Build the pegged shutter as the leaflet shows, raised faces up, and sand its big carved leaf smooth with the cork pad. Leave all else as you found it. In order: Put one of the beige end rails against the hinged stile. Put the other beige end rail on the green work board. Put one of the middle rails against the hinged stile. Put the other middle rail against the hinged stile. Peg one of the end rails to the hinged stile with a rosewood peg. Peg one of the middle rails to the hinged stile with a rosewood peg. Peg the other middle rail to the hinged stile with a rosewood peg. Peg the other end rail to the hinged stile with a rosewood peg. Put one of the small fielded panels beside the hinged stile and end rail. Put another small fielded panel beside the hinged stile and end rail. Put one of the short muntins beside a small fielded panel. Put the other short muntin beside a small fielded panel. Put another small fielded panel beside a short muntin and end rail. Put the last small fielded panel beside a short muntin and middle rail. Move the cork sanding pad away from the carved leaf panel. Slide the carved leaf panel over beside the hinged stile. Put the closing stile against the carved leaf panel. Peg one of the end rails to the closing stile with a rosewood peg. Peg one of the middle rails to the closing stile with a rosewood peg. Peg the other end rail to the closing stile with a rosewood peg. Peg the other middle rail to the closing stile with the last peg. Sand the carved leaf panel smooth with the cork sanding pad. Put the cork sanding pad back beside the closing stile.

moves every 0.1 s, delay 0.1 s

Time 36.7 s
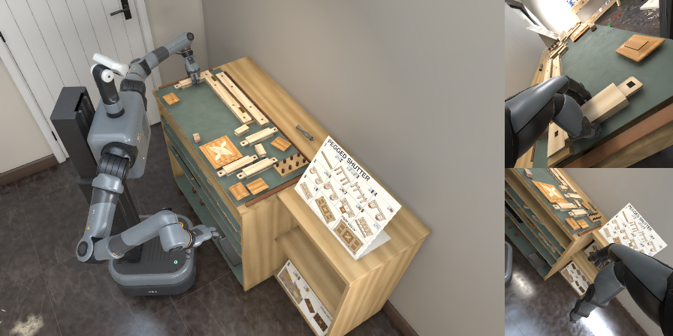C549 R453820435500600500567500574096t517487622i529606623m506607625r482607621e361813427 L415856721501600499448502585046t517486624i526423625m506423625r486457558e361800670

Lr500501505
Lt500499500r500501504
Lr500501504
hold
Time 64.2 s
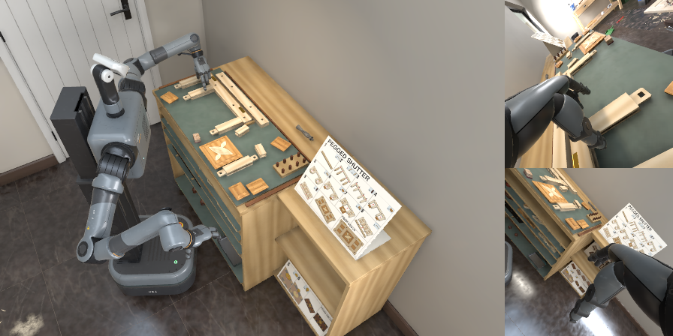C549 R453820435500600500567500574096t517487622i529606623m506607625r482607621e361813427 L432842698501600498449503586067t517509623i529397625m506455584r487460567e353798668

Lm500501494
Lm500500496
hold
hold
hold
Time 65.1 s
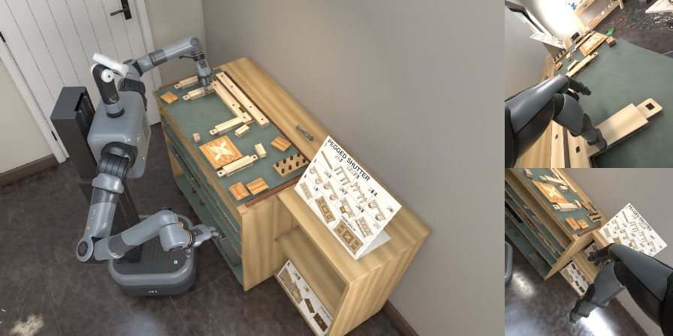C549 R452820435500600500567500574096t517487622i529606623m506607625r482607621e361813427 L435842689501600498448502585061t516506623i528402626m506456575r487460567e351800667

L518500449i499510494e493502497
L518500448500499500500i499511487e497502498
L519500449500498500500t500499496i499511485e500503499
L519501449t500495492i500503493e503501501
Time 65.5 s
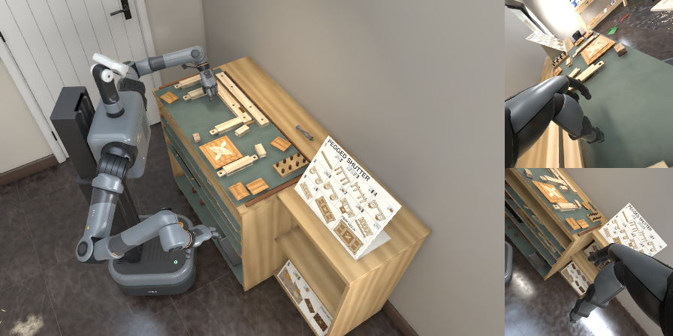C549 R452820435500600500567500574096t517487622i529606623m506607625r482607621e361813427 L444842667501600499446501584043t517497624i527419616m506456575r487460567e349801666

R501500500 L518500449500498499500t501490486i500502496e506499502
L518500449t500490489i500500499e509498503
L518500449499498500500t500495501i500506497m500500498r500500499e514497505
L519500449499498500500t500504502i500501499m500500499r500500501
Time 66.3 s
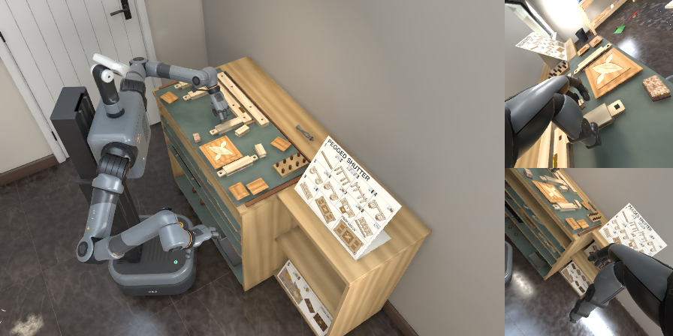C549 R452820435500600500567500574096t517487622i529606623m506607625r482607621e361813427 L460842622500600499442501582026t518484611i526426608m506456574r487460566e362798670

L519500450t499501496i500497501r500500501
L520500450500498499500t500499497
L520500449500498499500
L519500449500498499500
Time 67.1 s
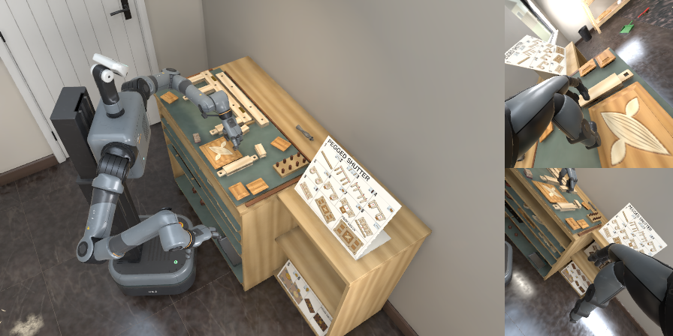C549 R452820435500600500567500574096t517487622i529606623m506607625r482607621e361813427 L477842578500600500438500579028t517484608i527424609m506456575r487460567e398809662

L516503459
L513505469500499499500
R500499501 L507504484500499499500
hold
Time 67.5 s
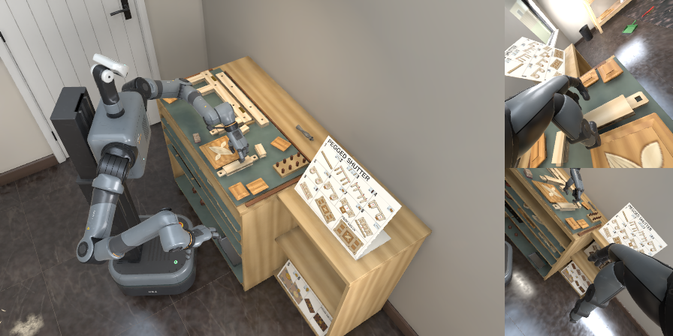C549 R453820435500600500567500574096t517487622i529606623m506607625r482607621e361813427 L483844562500600500437500577028t517484608i527424609m506456575r487460567e413815650

R500500501
hold
L501500500
hold
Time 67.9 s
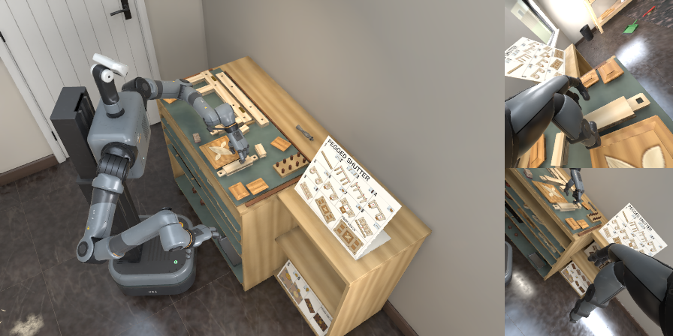C549 R453820435500600500567500574096t517487622i529606623m506607625r482607621e361813427 L483844562500600500437500577028t517484608i527424609m506456575r487460567e414815649

hold
hold
L501511500
L502522500
L501524500
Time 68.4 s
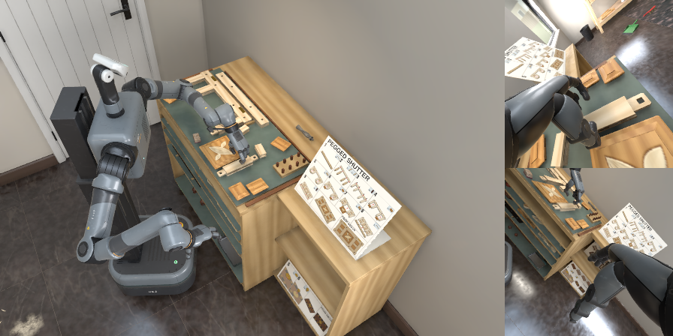C549 R453820435500600500567500574096t517487622i529606623m506607625r482607621e361813427 L483845561500600500437500577028t517484608i527424609m506456575r487460567e413816649

L500520500
L500515501
L500510500
L500505500
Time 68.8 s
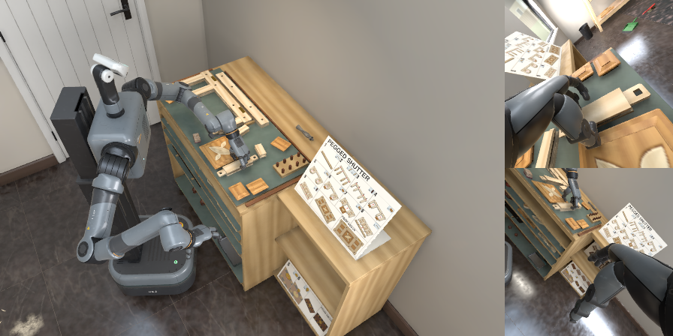C549 R453820435500600500567500574096t517487622i529606623m506607625r482607621e361813427 L484854562500600500437500577028t517484608i527424609m506456575r487460567e411819648

hold
hold
Lt500497500i500503500
Lt500495500i500505500
Li500505500
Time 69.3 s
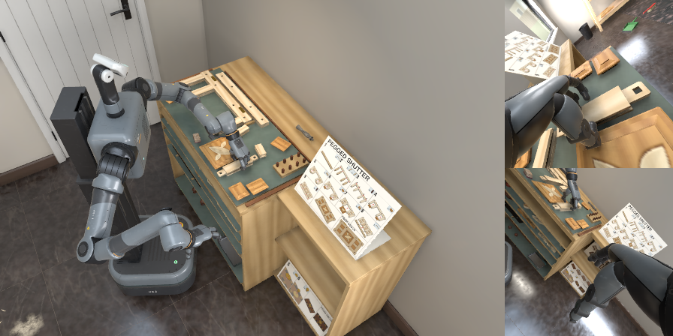C549 R453820435500600500567500574096t517487622i529606623m506607625r482607621e361813427 L484856562500600500437500577027t517484608i527424609m506456575r487460567e411819648

Lt500501500i500505500
Lt500499499i500502499
Lt500497499i500503499m500500498r500500498
Lt500496499m500500497r500500497
Lt501495499i500504499m500500497
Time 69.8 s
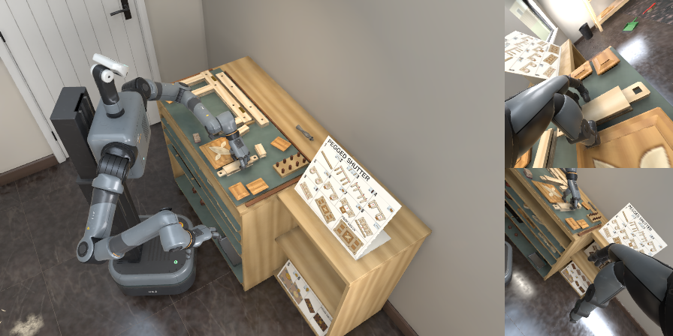C549 R453820435500600500567500574096t517487622i529606623m506607625r482607621e361813427 L484855561500600500437500577023t517482608i526428609m506456575r487460567e411819648

L500499500m500500497r500500497
L500492500m500500497r500500497
L499482501t501495498i500506498m500500497r500500497
L495472510t500494499i499507498m500500497
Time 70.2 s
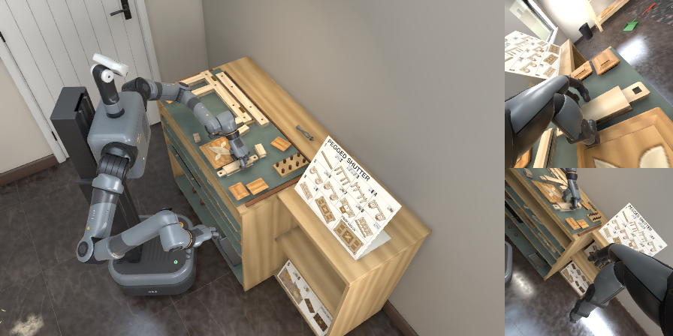C549 R453821435500600500567500574096t517487622i529606623m506607625r482607621e361813427 L484854562500600500437500577023t517481608i526428609m506456570r487460563e411819648

R499499500 L491469522t500493498i499508497m500500497r500499498
L485479536
L481492547t501492498i499509497m500500497r500499498
R500500501 L479499552
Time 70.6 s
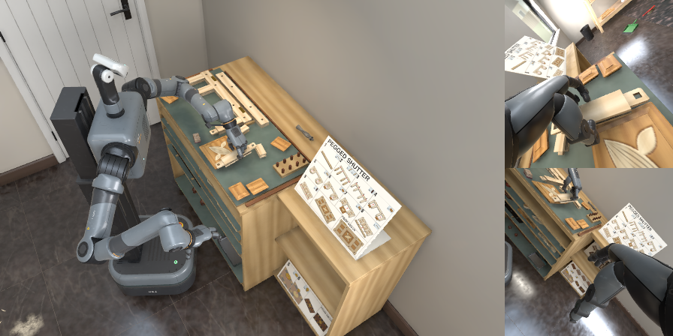C549 R453820435500600500567500574096t517487622i529606623m506607625r482607621e361813427 L480844570501600500436500577023t517481608i526428609m506456567r487459560e407813656

L478500553m500499498r500499498e452477529
L478500552
R499500499 L479500551
L479500551
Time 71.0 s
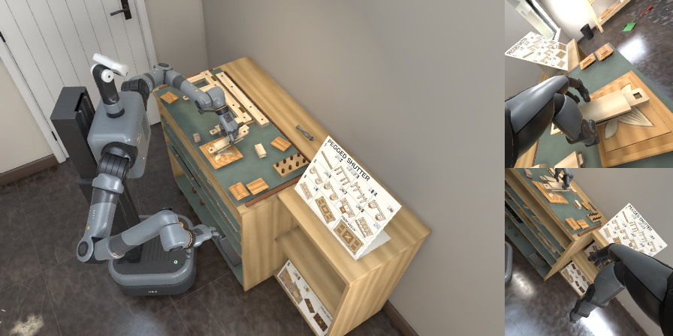C549 R453820435500600500567500574096t517487622i529606623m506607625r482607621e362813427 L471843593501600500436501577023t517481608i526428610m506455564r487458558e386803668

L479500552m500500499r500499499e455473509
L479500551e457488502
L480500552e459497498
L480500553
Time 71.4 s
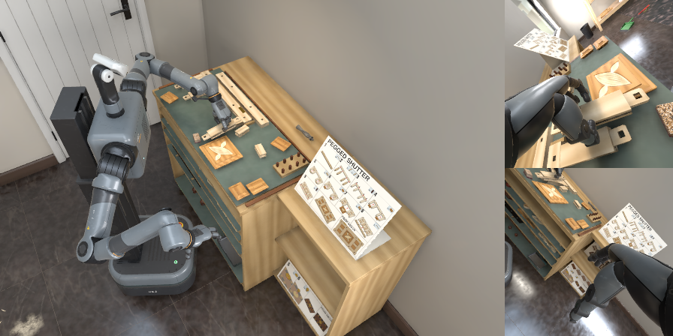C549 R452820435500600500567500574096t517487622i529606623m506607625r482607621e361813427 L461843615501600500436501577023t517481608i526428610m506455564r486457557e366793672

L479500553
R501500501 L479500553
L480502550
L485510538
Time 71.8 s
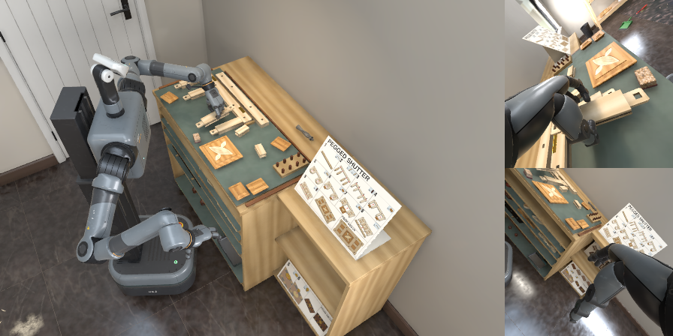C549 R453820435500600500567500574096t517487622i529606623m506607625r482607621e361813427 L452843637501600500436501577023t517481608i526428610m506455563r486457557e351796668

L491517523
R500500499 L497513510501501501500
hold
L500500500
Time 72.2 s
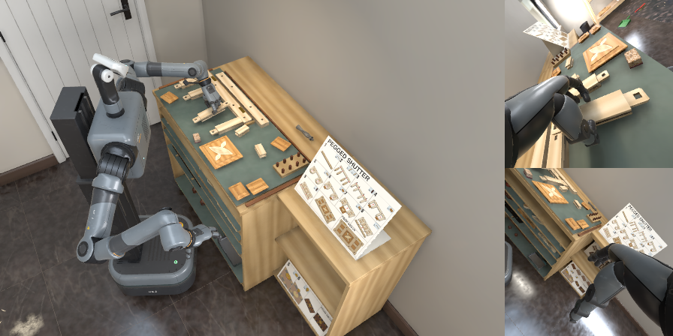C549 R453820436500600500567500574096t517487622i529606623m506607625r482607621e362813427 L448848648500600500437500577023t517481608i526428610m506455563r486457557e346799666

hold
hold
hold
hold
L500505501497499504500
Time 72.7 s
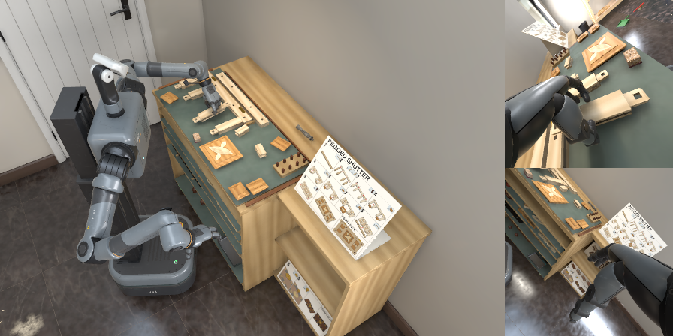C549 R453820435500600500567500574096t517487622i529606623m506607625r482607621e361813427 L448848648500600500437500578023t517481608i526428610m506455563r486457557e346799666

L500510503495498507500
L500512504494498509500
L500511503494498508500e512497504
L500510502496499505500
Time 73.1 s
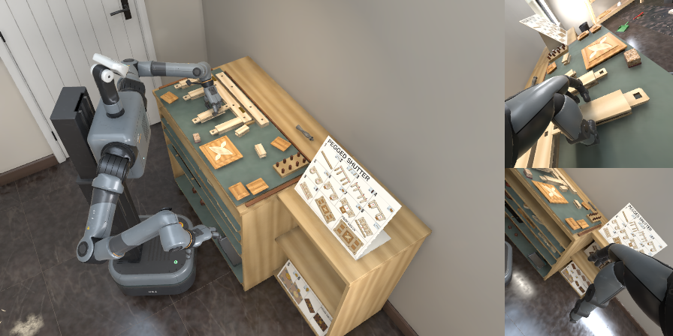C549 R453820435500600500567500574096t517487622i529606623m506607625r482607621e361813427 L447852649490599493435499576023t517481608i526428610m506455563r486457557e350799668

L500509501
L502505501
L505501502
L507500504
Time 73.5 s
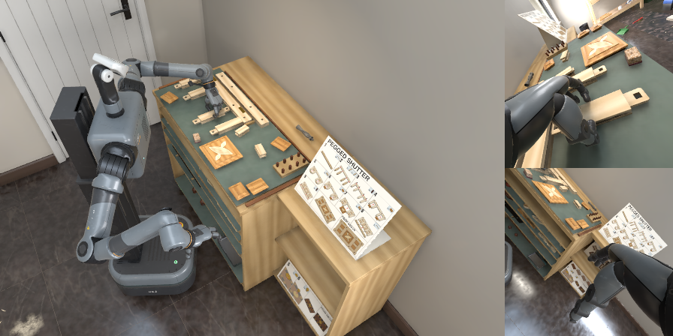C549 R453820435500600500567500574096t517487622i529606623m506607625r482607621e361813427 L448855649487599490435499576023t517481608i526428610m506455563r486457557e353798668

L508500505
L511500507
L514500509t502492498i499509496
L515500509
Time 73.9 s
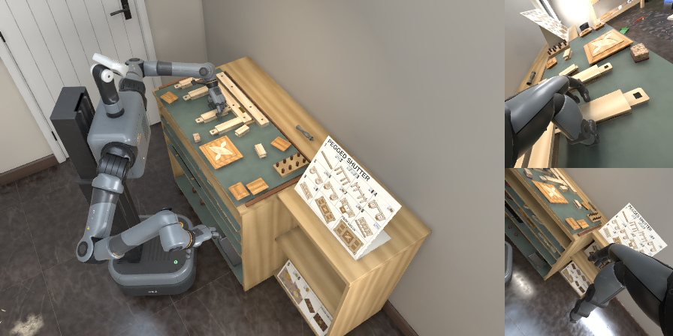C549 R453820435500600500567500574096t517487622i529606623m506607625r482607621e361813427 L452855652487599491435499576023t517481608i526428610m506455563r486457557e356799669

L514500508
L509500506
L503500503500499500500
hold
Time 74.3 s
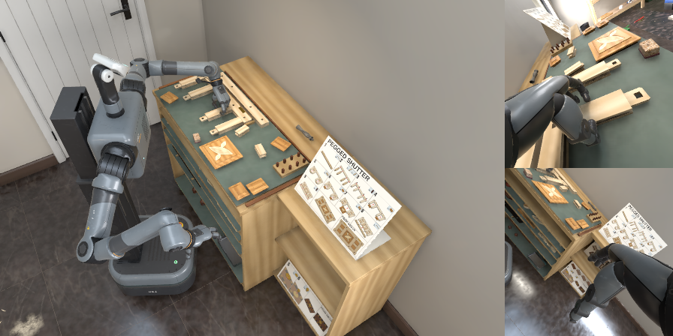C549 R453820435500600500567500574096t517487622i529606623m506607625r482607621e361813427 L456855654487599490435499576023t518481608i526428609m506455563r486457557e362799670

L501500501
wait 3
L501499501t500496499i499505498
L501498501t500499500i500501500
L501497501t500501500i500499500
L501495501t500502500i500498500
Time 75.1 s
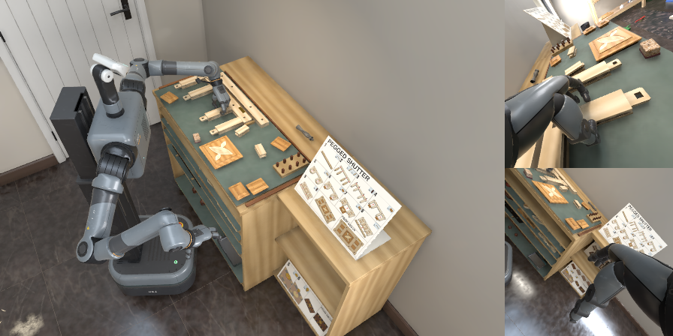C549 R453820435500600500567500574096t517487622i529606623m506607625r482607621e361813427 L456855654487599490435499576023t518481608i526428609m506455563r486457557e362799670

L500483500t500504500i501495500m500500502r500501501
L499471499m500501505r500501505
L499468499m500500506e499488503
L499472499m500500506r500501505e500488503
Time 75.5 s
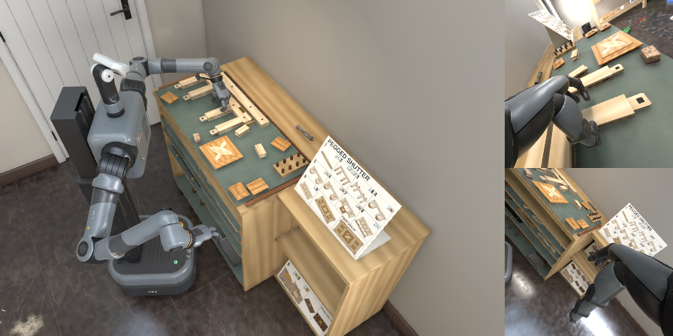C549 R453820435500600500567500574096t517487622i529606623m506607625r482607621e361813427 L457846655487599490434499575029t518485608i527423610m506456567r487458560e361796671

L500483500t499500499m500500506r500501505
Lr500501504
Lm500501503r500501503
hold
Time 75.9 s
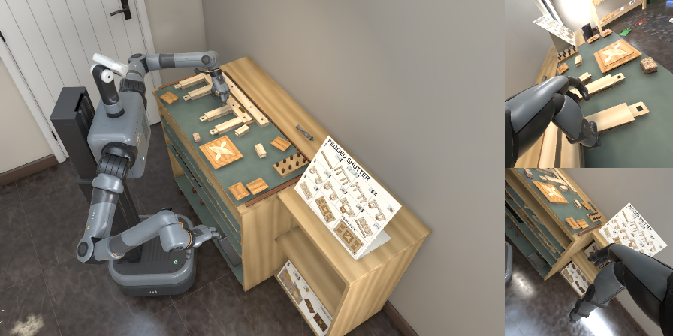C549 R453820435500600500567500574096t517487622i529606623m506607625r482607621e361813427 L457840655487599491434499575029t517485608i527423610m506456573r487459565e361794671

hold
Lt500501503i500497504
Lt500508511i501488512
Lt500519515i502478514
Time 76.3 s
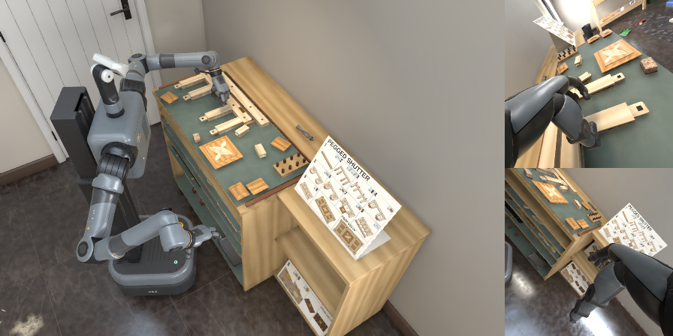C549 R453820435500600500567500574096t517487622i529606623m506607625r482607621e361813427 L456840655487599490434499575030t517485610i527421613m506456574r487460566e361794671

Lt500525510i502477508
Li501487502
Li500495500
Lt500504499
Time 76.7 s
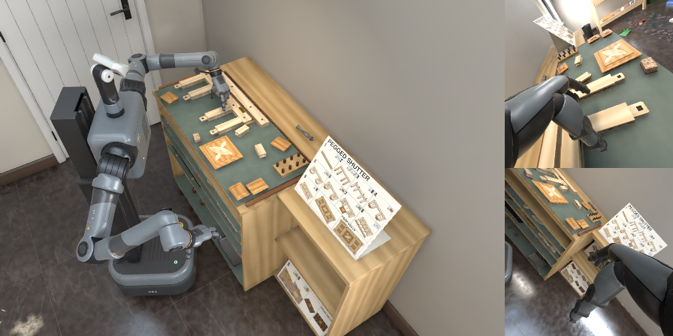C549 R453820435500600500567500574096t517487622i529606623m506607625r482607621e361813427 L457841655487599490434499575068t517510622i529395624m506456574r487460566e361794671

hold
hold
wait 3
L502500497t500497501i500501500
L510500486500499499500t500487502i499506501
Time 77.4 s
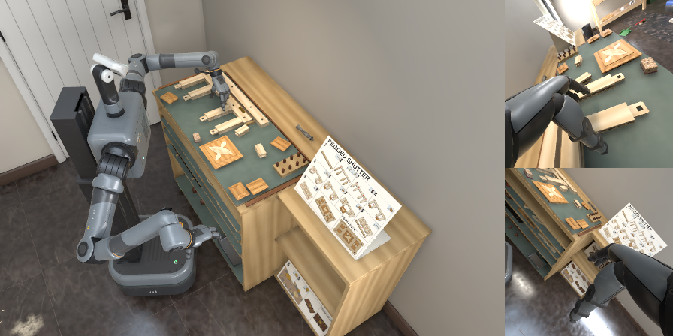C549 R453820435500600500567500574096t517487622i529606623m506607625r482607621e361813427 L457841654487599490434499575070t517513622i529397624m506456574r487460566e361794671

L519499474501498499500t500482502i499510500
L526500465501497499500t500485501i499509499
L530500459501497498500t500489500
L532500457502497498500t500489500i499506499
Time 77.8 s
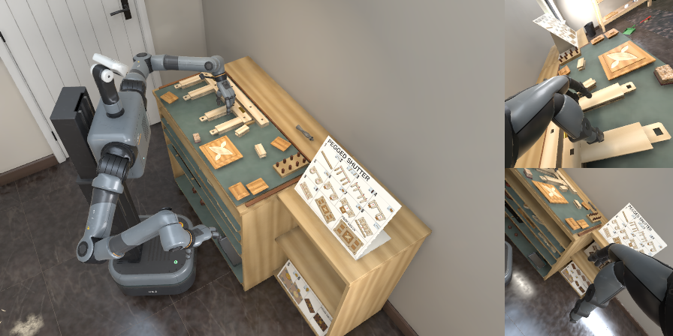C549 R453820435500600500567500574096t517487622i529606623m506607625r482607621e361813427 L466841643488599491432498573045t517495624i527410625m506456574r487460566e367793672

L531499458502496498500t500487500i499510500
L531499457501496497500t500489500i499512500
L531500457501496497500t500492500i499512500
L531500458501496497500t500494500i499512500
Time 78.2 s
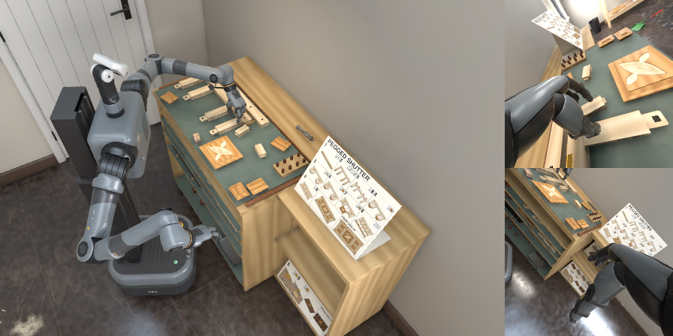C549 R453820435500600500567500574096t517487622i529606623m506607625r482607621e361813427 L479841624491599493429498570026t517482624i526421625m506456574r487460566e381794671

L532500458501497497500t500494500i499512500
L532500457501497498500t500493500i499505500
L532500456501496498500t500496500i500505500
L532500457501496497500t500499499
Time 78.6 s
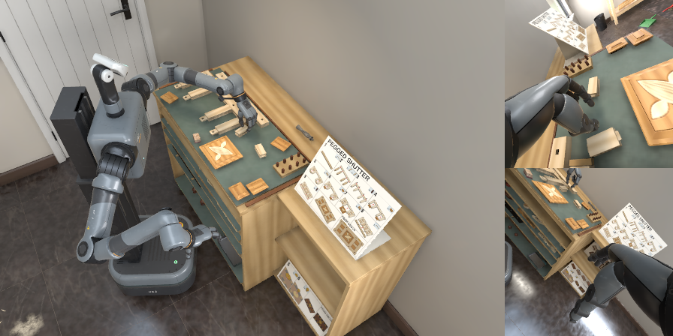C549 R453820435500600500567500574096t517487622i529606623m506607625r482607621e361813427 L493841606493600495425498566013t517474624i525433625m506456574r487460566e397801665

L532500456501497497500t500495498i499507498m500500499r500500499
L532500456501497498500t500498499i500502499m500500501r500500501
L531500457501496498500t500499500i500499500m500500501
L531500458502496497500t500501501r500500501
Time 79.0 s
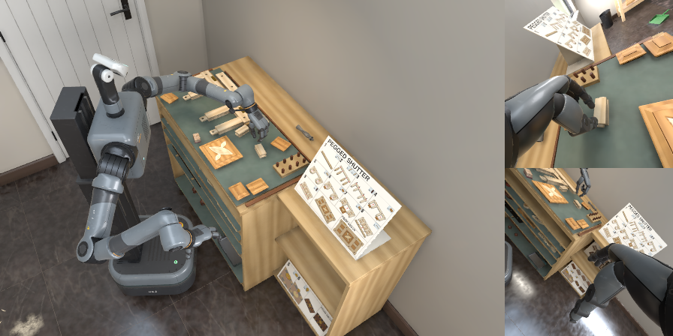C549 R453820435500600500567500574096t517487622i529606623m506607625r482607621e361813427 L507841588496600497422499563007t517471623i525438624m506456575r487460567e414807654

L531500457502497497500
L532500457501497498500
L531500458501496498500
L526500464501497498500
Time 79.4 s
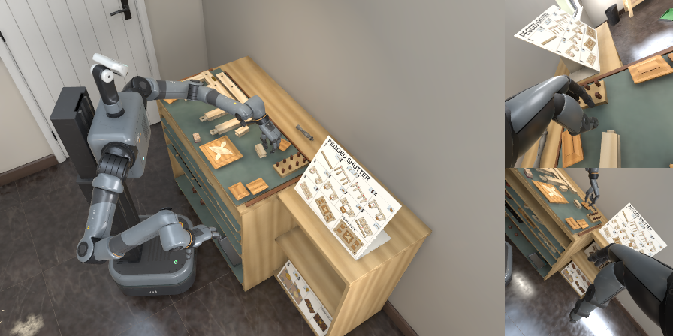C549 R453820435500600500567500574096t517487622i529606623m506607625r482607621e361813427 L521840570498600499419499559009t517472624i525436625m506456575r487460567e429808639

L520500472501498498500
L511500485501498498500
hold
hold
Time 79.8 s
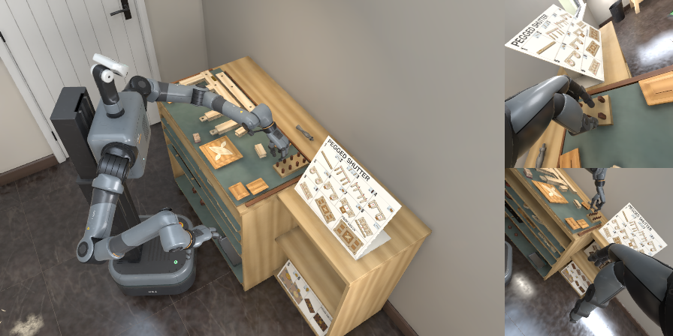C549 R453821435500600500567500574096t517487622i529606623m506607625r482607621e361813427 L528840560500600501417500556009t517472624i525436625m506456575r487460567e437806627

L500501501
hold
hold
hold
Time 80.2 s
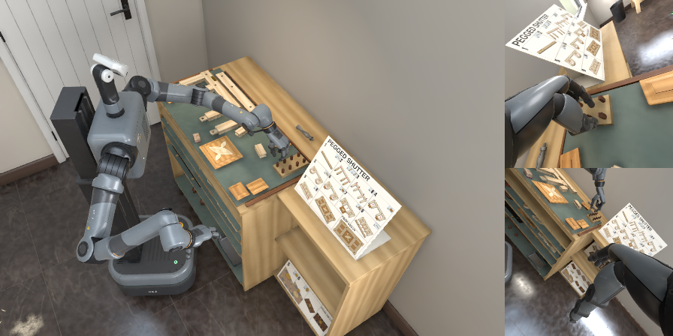C549 R453820435500600500567500574096t517487622i529606623m506607625r482607621e361813427 L529841560500600501417500556009t517472624i525436625m506456575r487460567e437806627

hold
L501506497499502501500
L502513495499504501500
L502517497
L501518499
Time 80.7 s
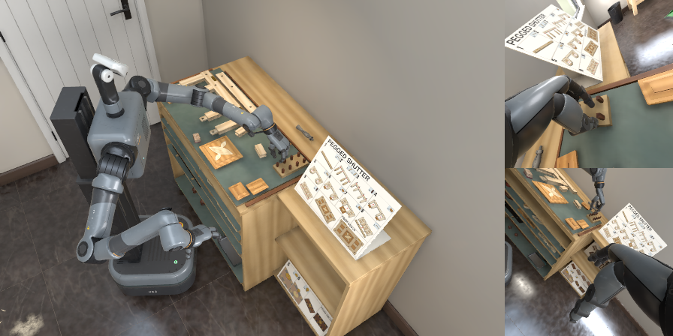C549 R453820435500600500567500574096t517487622i529606623m506607625r482607621e361813427 L529843559500600500419500559009t517472624i525436625m506456575r487460567e437807625

L500515500
L500510500
hold
hold
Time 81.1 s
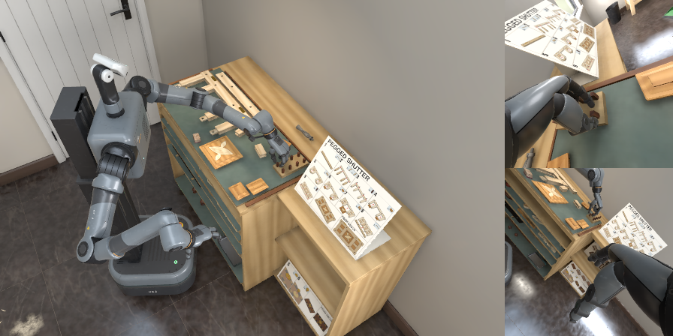C549 R453820435500600500567500574096t517487622i529606623m506607625r482607621e361813427 L529850559500600500419500559009t517472624i525436625m506456575r487460567e436809624

hold
Lt500495500i500504500
hold
Lt500495500i500504500
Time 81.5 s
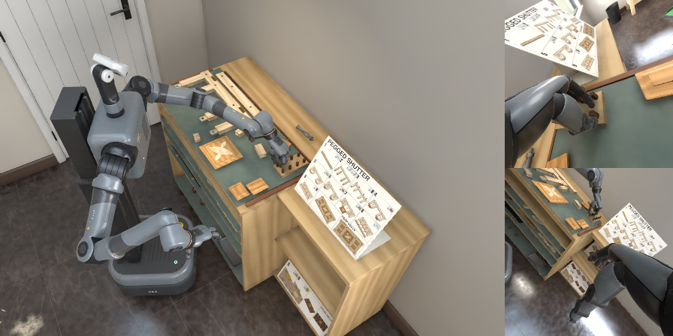C549 R453820435500600500567500574096t517487622i529606623m506607625r482607621e361813427 L529850559500600500419500559006t517470624i525437625m506456575r487460567e436809624

Lt500495500i500504500
Lt500496500i500504500
Lt500496500i500505500
Lt500499500i500501500
